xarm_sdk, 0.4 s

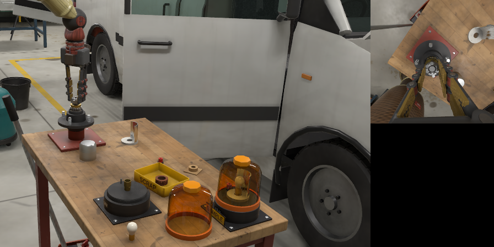R 490 246 177, 0 0 -100, 84 -54 0, 31. Camera 378 -1473 723, 28 89 -35, 96 -27 7
arm.set_servo_cartesian([490.2, 245.7, 176.7, 179.9, -0.2, 57.4])
arm.set_gripper_position(200)

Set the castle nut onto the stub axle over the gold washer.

arm.set_servo_cartesian([490.5, 244.1, 175.5, 179.5, -0.3, 56.9])
arm.set_gripper_position(291)
